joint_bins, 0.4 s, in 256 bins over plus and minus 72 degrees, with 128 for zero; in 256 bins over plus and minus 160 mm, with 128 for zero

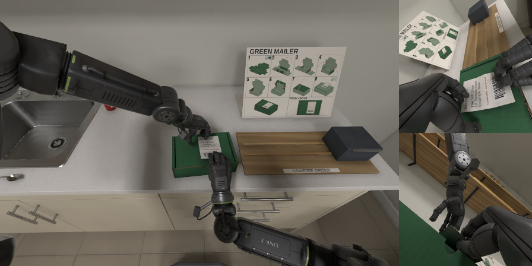R joints 14 31 -71 115 -92 -68 101, 440 -40 994, 96 11 -25, 24 2 97, 0, tips 13 34 104, 17 44 105, 3 44 105, -10 42 102, -23 41 92. L joints 118 20 -135 105 93 -20 28, 499 4 1010, -4 4 -100, -57 82 6, 44, tips 12 -11 104, 18 -68 105, 3 -67 105, -10 -68 102, -23 -70 92. Torso joints 780. Base. Head 0 48. Camera 133 -1 1449, 67 0 -74, 0 -100 0

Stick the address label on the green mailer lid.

128 129 128 128 127 128 129 0 128 128 128 128 128 128 128 128 128 128 128 128 128 128 128 117 129 136 124 117 122 132 138 128 128 128 128 128 128 128 128 128 128 128 128 128 128 128 128 128 128 128 128 128
